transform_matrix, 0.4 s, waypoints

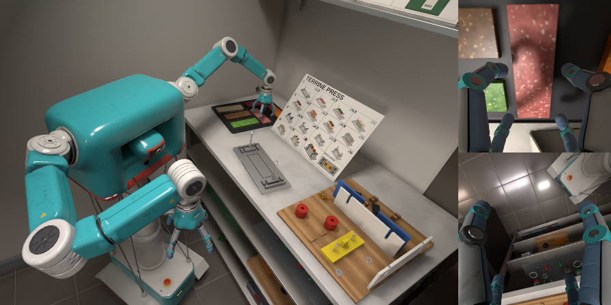R 454 -167 182, 0 0 -100, 0 100 0, 126, tips 0 -73 123, 72 0 123, 0 72 123, -72 0 123. L 187 774 44, 1 0 -100, -25 97 0, 87, tips 0 50 123, 50 0 124, 0 -50 124, -50 0 124. Base. Camera 763 -498 831, -41 67 -62, 82 56 6
right matrix: -1.000 -0.001 -0.001 0.454 -0.001 1.000 0.000 -0.167 0.001 0.000 -1.000 0.182; gripper: 0.126; thumb: 0.000 -0.073 0.123; index: 0.072 0.000 0.123; middle: 0.000 0.072 0.123; ring: -0.072 0.000 0.123
left matrix: -0.967 -0.255 0.006 0.187 -0.255 0.967 0.001 0.774 -0.006 0.000 -1.000 0.044; gripper: 0.087; thumb: 0.000 0.050 0.123; index: 0.050 0.000 0.124; middle: 0.000 -0.050 0.124; ring: -0.050 0.000 0.124
base: 0.000 0.000 0.000

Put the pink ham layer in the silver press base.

left matrix: -0.967 -0.255 -0.006 0.186 -0.255 0.967 0.007 0.774 0.004 0.008 -1.000 0.018; thumb: 0.000 0.050 0.124
